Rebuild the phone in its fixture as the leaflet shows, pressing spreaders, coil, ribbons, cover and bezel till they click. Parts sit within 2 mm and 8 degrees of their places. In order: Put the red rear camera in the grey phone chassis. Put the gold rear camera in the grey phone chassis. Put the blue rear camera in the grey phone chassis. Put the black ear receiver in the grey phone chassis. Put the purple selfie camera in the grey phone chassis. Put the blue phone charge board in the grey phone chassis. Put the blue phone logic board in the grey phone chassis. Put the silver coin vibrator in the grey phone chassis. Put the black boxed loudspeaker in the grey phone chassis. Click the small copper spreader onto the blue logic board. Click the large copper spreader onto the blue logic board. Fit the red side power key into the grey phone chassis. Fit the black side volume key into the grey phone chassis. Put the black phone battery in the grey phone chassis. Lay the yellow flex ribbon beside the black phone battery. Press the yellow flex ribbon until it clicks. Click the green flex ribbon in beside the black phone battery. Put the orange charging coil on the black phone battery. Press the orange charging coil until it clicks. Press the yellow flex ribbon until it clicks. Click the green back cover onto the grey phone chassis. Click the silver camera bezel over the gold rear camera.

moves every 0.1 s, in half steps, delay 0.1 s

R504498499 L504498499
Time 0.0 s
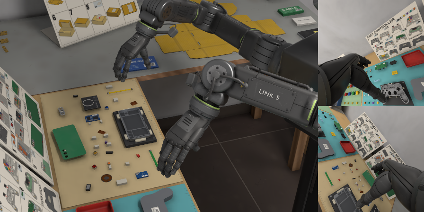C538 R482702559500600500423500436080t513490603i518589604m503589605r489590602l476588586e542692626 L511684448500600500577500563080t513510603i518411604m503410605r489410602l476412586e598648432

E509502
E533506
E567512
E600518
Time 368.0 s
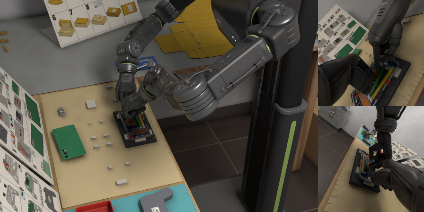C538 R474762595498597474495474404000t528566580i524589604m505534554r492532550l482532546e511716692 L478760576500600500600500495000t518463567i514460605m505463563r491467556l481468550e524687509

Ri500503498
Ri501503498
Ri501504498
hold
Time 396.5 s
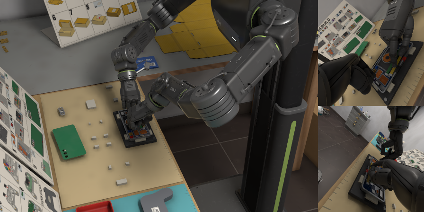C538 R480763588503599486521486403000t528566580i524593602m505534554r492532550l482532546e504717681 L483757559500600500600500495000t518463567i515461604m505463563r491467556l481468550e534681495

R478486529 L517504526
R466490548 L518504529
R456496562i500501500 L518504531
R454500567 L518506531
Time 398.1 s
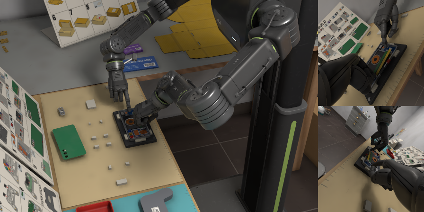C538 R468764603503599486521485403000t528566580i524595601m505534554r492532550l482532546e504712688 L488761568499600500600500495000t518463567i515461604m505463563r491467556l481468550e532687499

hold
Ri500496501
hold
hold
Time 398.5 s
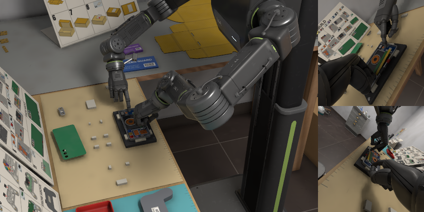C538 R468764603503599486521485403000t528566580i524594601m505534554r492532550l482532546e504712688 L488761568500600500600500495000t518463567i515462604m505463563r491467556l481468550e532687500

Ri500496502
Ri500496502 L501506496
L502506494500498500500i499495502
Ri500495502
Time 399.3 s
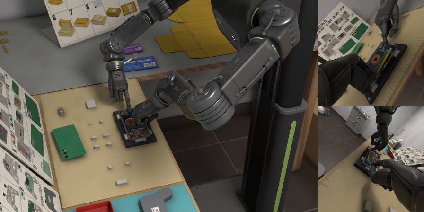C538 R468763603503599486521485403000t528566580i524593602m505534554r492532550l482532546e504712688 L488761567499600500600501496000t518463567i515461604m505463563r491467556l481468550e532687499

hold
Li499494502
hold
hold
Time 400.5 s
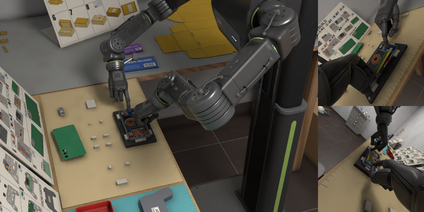C538 R468763603503599486521485403000t528566580i524591603m505534554r492532550l482532546e504712688 L488761567499600500600501496000t518463567i515460605m505463563r491467556l481468550e532687499

Ri500497501 L501502496
hold
Ri500497501 L501500496
Ri500497501
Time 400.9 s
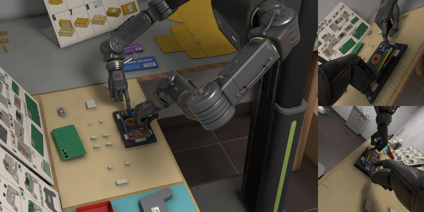C538 R468763603503599485521485403000t528566580i524592602m505534554r492532550l482532546e504712689 L488760567500600500600500496000t518463567i515460605m505463563r491467556l481468550e532687499

L501498498i499495501
Ri499497501 L496490499e493488502
R502502501 L488482498i499497501
R502496501i499498501 L474478496i499500500
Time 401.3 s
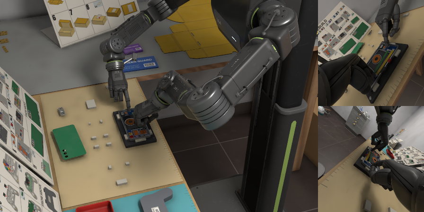C538 R468763603503599485521485403000t528566580i524592602m505534554r492532550l482532546e504712689 L487759567500600500600500496000t518463567i514458605m505463563r491467556l481468550e531686499

R504486501 L458480495i500502500
R513484500i499498500 L452484493
R523486499i500499500 L454488492
R534494498i501502499 L471492493
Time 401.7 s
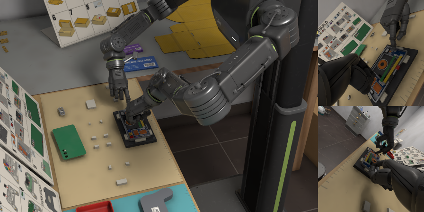C538 R469761603503599486521486403000t528566580i523590603m505534554r492532550l482532546e504711690 L480757566500600500600500496000t518463567i514459605m505463563r491467556l481468550e529683500

R539496495 L485494495
R531498495
Ri500501500
hold
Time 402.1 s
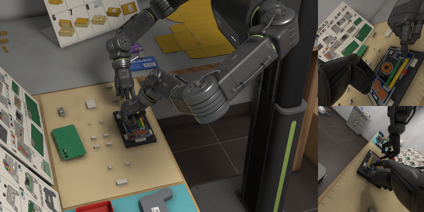C538 R474761602503599486521486403000t528566580i524592602m505534554r492532550l482532546e506712692 L478756565500600500600500496000t518463567i514459605m505463563r491467556l481468550e529683500

hold
R506504502
R510508503
R507508504
R503506503
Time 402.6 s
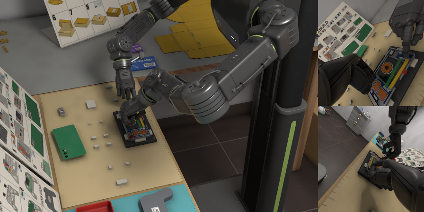C538 R475762603503599486521486403000t528566580i524592602m505534554r492532550l482532546e506712692 L478756565500600500600500496000t518463567i514459605m505463563r491467556l481468550e529683500

R502504501
hold
R502502501
hold
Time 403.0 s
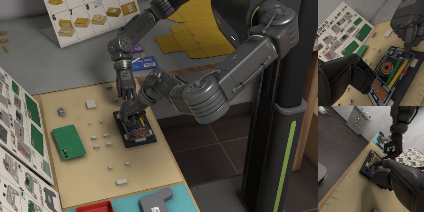C538 R475763603503599486521486403000t528566580i524592602m505534554r492532550l482532546e506712692 L478756565500600500600500496000t518463567i514459605m505463563r491467556l481468550e529683500

hold
hold
R501498496
hold
R502500494
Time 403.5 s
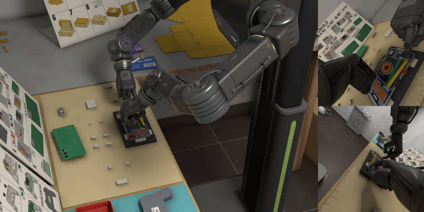C538 R475763603503599486521486403000t528566580i524593602m505534554r492532550l482532546e506712692 L478756565500600500600500496000t518463567i514459605m505463563r491467556l481468550e529683500

R502500494
Ri500500499
R504500495
R503500497
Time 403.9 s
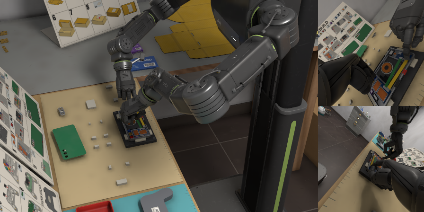C538 R475763602503599486521486403000t528566580i524592601m505534554r492532550l482532546e506712691 L478756565500600500600500496000t518463567i514459605m505463563r491467556l481468550e529683500

hold
hold
R501498498i499501500
R497498495500498500500
R495498494500496500500
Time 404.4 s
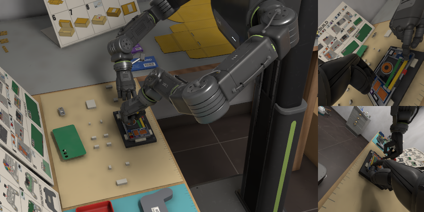C538 R475763602503599486521486403000t528566580i524593601m505534554r492532550l482532546e506712691 L478756565500600500600500496000t518463567i514459605m505463563r491467556l481468550e529683500

R495498494500494500500i500499501
hold
R499498497500496500500
R499498497
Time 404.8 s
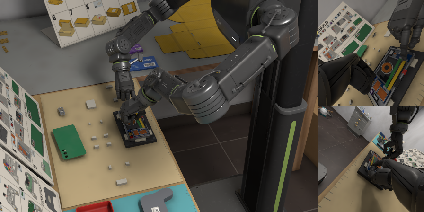C538 R474763601503599486524486404000t528566580i524593602m505534554r492532550l482532546e505713689 L478756565500600500600500496000t518463567i514459605m505463563r491467556l481468550e529683500

hold
R501500498499498502500i501499500
hold
hold
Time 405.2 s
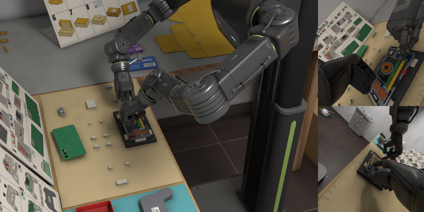C538 R474763601503599486525485404000t528566580i524592602m505534554r492532550l482532546e505713689 L478756565500600500600500496000t518463567i514459605m505463563r491467556l481468550e529683500

hold
R501498503
Ri499500500
hold
R501500503
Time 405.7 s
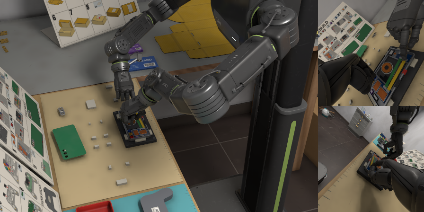C538 R474763601503599486525485404000t528566580i524593602m505534554r492532550l482532546e505713689 L478756565500600500600500496000t518463567i514459605m505463563r491467556l481468550e529683500

hold
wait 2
R502494501i500499501
R503488499
R506484487i501499501
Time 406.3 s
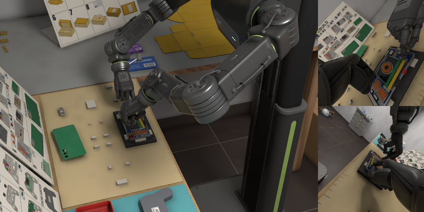C538 R474763601503599486525485404000t528566580i524593602m505534554r492532550l482532546e505712689 L478756565500600500600500496000t518463567i514459605m505463563r491467556l481468550e529683500

R513486473
R520492456
R525496447i500500499
R521504452
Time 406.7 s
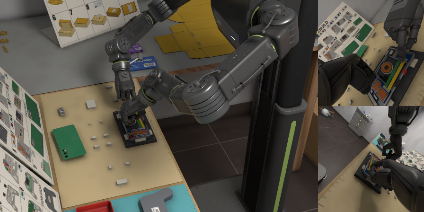C538 R475761597503599486525486404000t528566580i525592603m505534554r492532550l482532546e504714686 L478756565500600500600500496000t518463567i514459605m505463563r491467556l481468550e529683500

R518508464
R511508478
hold
hold
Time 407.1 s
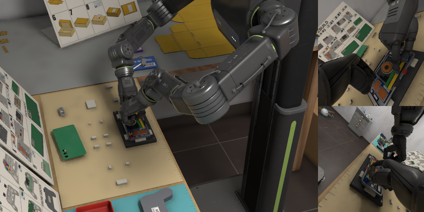C538 R478762591503599486525486404000t528566580i525592602m505534554r492532550l482532546e503716683 L478756565500600500600500496000t518463567i514459605m505463563r491467556l481468550e529683500

R502500501
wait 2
R502500501
R500502500
R500506500
R500508500
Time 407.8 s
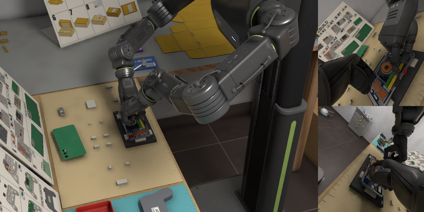C538 R478763591503599486525485404000t528566580i525592602m505534554r492532550l482532546e503716682 L478756565500600500600500496000t518463567i514459605m505463563r491467556l481468550e529683500

R500508500
R502508501i499499501
R502508501
R502506501i499498501
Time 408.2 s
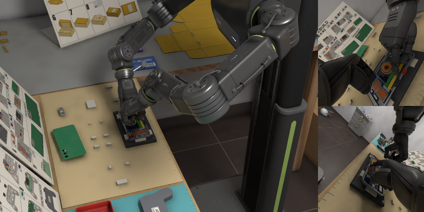C538 R478764591503599485525485404000t528566580i525594601m505534554r492532550l482532546e504716682 L478756565500600500600500496000t518463567i514459605m505463563r491467556l481468550e529683500

hold
hold
Ri499496502
hold
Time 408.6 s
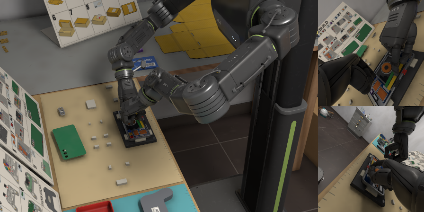C538 R477764591503599485525484405000t528566580i524594601m505534554r492532550l482532546e504716682 L478756565500600500600500496000t518463567i514459605m505463563r491467556l481468550e529683500

hold
R502506501i499495502
R502508501
R502510501
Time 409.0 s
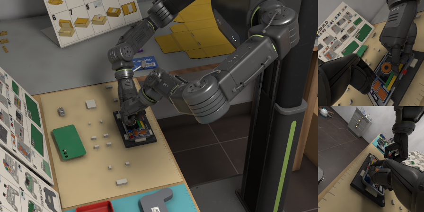C538 R477764591504599485525484405000t528566580i524594601m505534554r492532550l482532546e504716682 L478756565500600500600500496000t518463567i514459605m505463563r491467556l481468550e529683500

R502512501
Ri499494502
hold
R503510499i499493503
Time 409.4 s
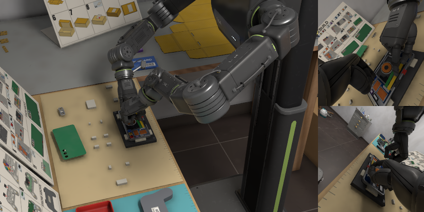C538 R477764591504599484525483405000t528566580i524595601m505534554r492532550l482532546e504716682 L478756565500600500600500496000t518463567i514459605m505463563r491467556l481468550e529683500

Ri499491503
hold
hold
Ri498490504
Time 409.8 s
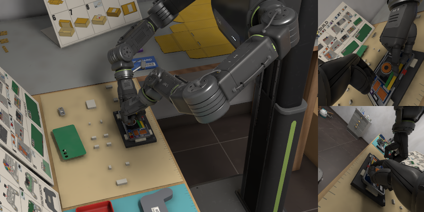C538 R477764591504599484525483405000t528566580i525595601m505534554r492532550l482532546e504716682 L478756565500600500600500496000t518463567i514459605m505463563r491467556l481468550e529683500

hold
Ri498489504
R502508501
R502504501
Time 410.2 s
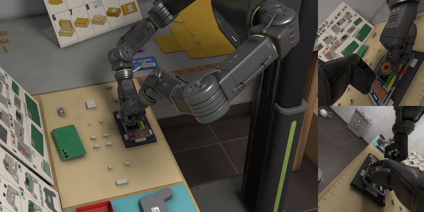C538 R477764591504599483525483405000t528566580i524595601m505534554r492532550l482532546e504716682 L478756565500600500600500496000t518463567i514459605m505463563r491467556l481468550e529683500

R502500501i499488504
R502498501
R502498501i499489503 L502498501
hold
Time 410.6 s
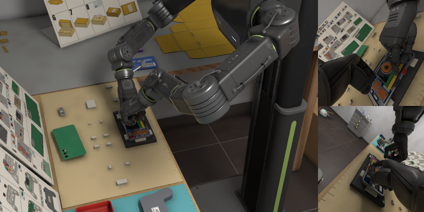C538 R477763590504599484525484405000t528566580i524592602m505534554r492532550l482532546e504716682 L478756565500600500600500496000t518463567i514459605m505463563r491467556l481468550e529683500

hold
hold
Ri499493502
hold
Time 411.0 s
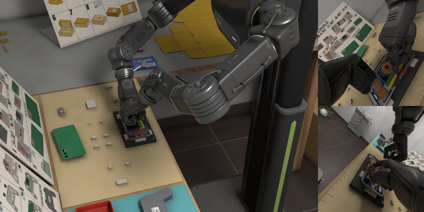C538 R478763590504599485525484404000t528566580i524590603m505534554r492532550l482532546e504716682 L478756565500600500600500496000t518463567i514459605m505463563r491467556l481468550e529683500

Ri499494501
R501502503i499495501
R501500503
R501498503
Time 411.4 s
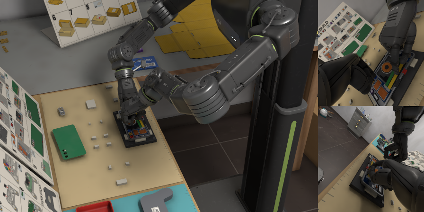C538 R478763590504599485525485404000t528566580i524590602m505534554r492532550l482532546e504716682 L478756565500600500600500496000t518463567i514459605m505463563r491467556l481468550e529683500

R501496503i500496502
R501494503
R501494503
R502494501
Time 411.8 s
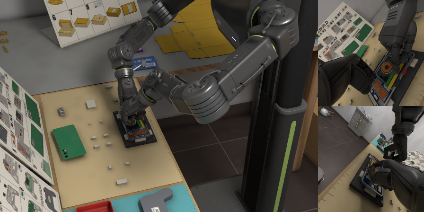C538 R477762591503599486525485404000t528566580i524588604m505534554r492532550l482532546e503716683 L478756565500600500600500496000t518463567i514459605m505463563r491467556l481468550e529683500

Ri500497501
hold
Ri500504498
Ri500503499
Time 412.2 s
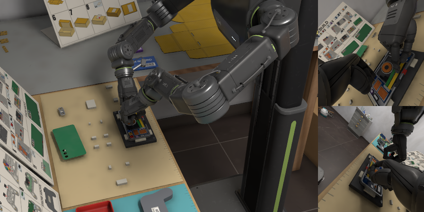C538 R477762591503599486525485404000t528566580i524587604m505534554r492532550l482532546e503716683 L478756565500600500600500496000t518463567i514459605m505463563r491467556l481468550e529683500

R502500501i500505498
R502492501 L506496494
R502478501 L515492479e511486485
R498464499502508501500 L528484456
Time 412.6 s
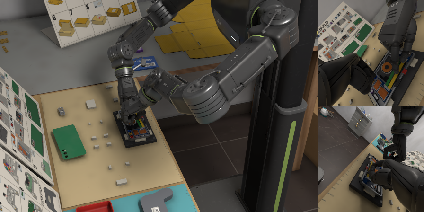C538 R477761591503599486525485404000t528566580i524592602m505534554r492532550l482532546e503715683 L478756564500600500600500496000t518463567i514459605m505463563r491467556l481468550e530682499

R491460495503518499500 L542476432500502500500
R483464493504532499500 L556468409
R478472489505540497500 L566462395e600454420
R476480488505544497500 L571460388501502498500e617448421
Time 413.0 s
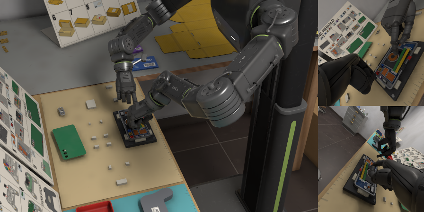C538 R475755590502599488511488401000t528566580i524592602m505534554r492532550l482532546e502714684 L486751551499600500600501495000t518463567i514459605m505463563r491467556l481468550e542677488

R474484490504546499500 L570460384501504498500e631446428
R474486490504548499500 L569460381e642450440
R474486490504548499500 L569458381
R474488490504548499500 L569456385498502499500
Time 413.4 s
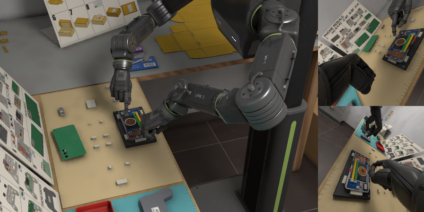C538 R470753588500600490484491402000t528566580i524592602m505534554r492532550l482532546e503715682 L498744531500600500600500493000t518463567i514459605m505463563r491467556l481468550e565668477

R472488489504548499500 L568458389500504500500
R472488489506548500500 L559464405
R471488491507548498500 L546472426
R471488491507548498500 L529480455
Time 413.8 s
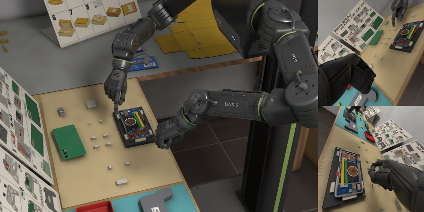C538 R466751586499600494458494409000t528566580i524592602m505534554r492532550l482532546e503718678 L508738515500600500600501491000t518463567i514459605m505463563r491467556l481468550e589665475

R471488493505548497500 L515490478
R471488493506548500500
R471488493506548500500e494510458
R473488492506546500500
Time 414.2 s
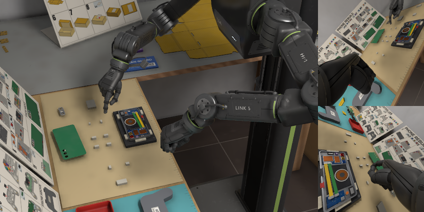C538 R460749584499600497435498424000t528566580i524592602m505534554r492532550l482532546e503720672 L509737512500600500600500491000t518463567i514459605m505463563r491467556l481468550e593665476

R475488492504542499500e487502460
R481490494504534499500e486498471
hold
hold
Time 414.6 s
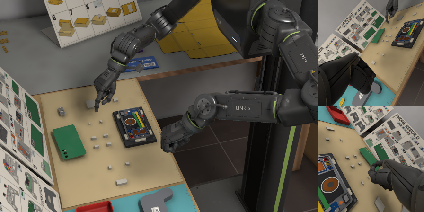C538 R457748583500600500421500439000t528566580i524592602m505534554r492532550l482532546e502721666 L509737512500600500600500491000t518463567i514459605m505463563r491467556l481468550e594665476

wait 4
L501498503
hold
L501498504
hold
hold
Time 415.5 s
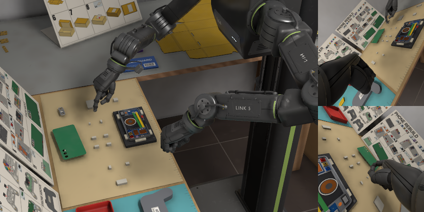C538 R457748583500600500420500440000t528566580i524592602m505534554r492532550l482532546e501720666 L509737512500600500600500491000t518463567i514459605m505463563r491467556l481468550e593665476

L501498503
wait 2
Rt499494506m500499503
Rt497480518i498499501m500500520r500500501
Rt493451526i497498502m500522544r500501503l500500501
Rt487435518i497496503m500550545r500501504l500500503
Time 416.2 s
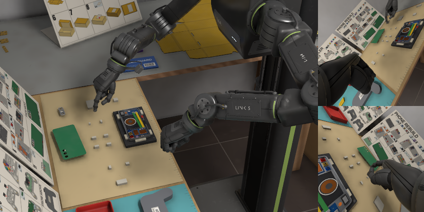C538 R457748583500600500420500440000t526554592i523592603m505532568r492532550l482532546e501720666 L509737512500600500600500491000t518463567i514459605m505463563r491467556l481468550e593665476

Rt488446506m501548528r500501504l501501503
Rt492470498i499499501m501530507r499501503l501501503
Rt496487497m501516500
Rr500501501
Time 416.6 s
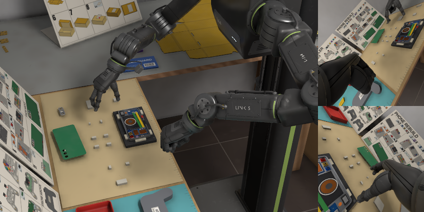C538 R457748583500600500420500440079t514494605i520588605m505583606r492533555l482533550e501720666 L509737512500600500600500491000t518463567i514459605m505463563r491467556l481468550e593665476

Rt499497499m500505499
R500498500t500499500i500499500m500500499
R490502491499504502500
R476506478499506502500
